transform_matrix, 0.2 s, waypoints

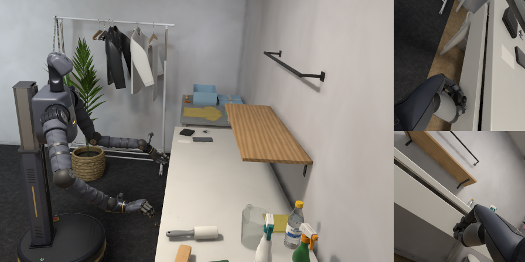R 546 -442 27, 75 -20 -63, 61 -17 78, 0, tips 14 40 125, 22 49 125, 4 50 125, -12 51 122, -27 53 109. L 698 212 30, 89 -35 -29, -6 -72 69, 16, tips 15 -32 123, 21 -62 124, 3 -64 124, -13 -62 122, -27 -63 110. Base. Camera 441 -1902 1042, 19 92 -35, 98 -18 6
right matrix: 0.263 0.610 0.748 0.546 0.965 -0.165 -0.205 -0.442 -0.001 0.775 -0.632 0.027; gripper: 0.000; thumb: 0.014 0.040 0.125; index: 0.022 0.049 0.125; middle: 0.004 0.050 0.125; ring: -0.012 0.051 0.122; little: -0.027 0.053 0.109
left matrix: 0.452 -0.064 0.890 0.698 0.593 -0.723 -0.354 0.212 0.666 0.687 -0.289 0.030; gripper: 0.016; thumb: 0.015 -0.032 0.123; index: 0.021 -0.062 0.124; middle: 0.003 -0.064 0.124; ring: -0.013 -0.062 0.122; little: -0.027 -0.063 0.110
base: 0.000 0.000 0.000

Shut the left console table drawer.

right matrix: 0.273 0.603 0.750 0.551 0.962 -0.170 -0.214 -0.445 -0.002 0.780 -0.626 0.023; thumb: 0.014 0.043 0.124; index: 0.022 0.050 0.125; little: -0.028 0.054 0.109
left matrix: 0.456 -0.069 0.887 0.711 0.590 -0.723 -0.360 0.210 0.666 0.688 -0.289 0.030; gripper: 0.001; thumb: 0.017 -0.064 0.108; index: 0.020 -0.050 0.121; middle: 0.005 -0.048 0.114
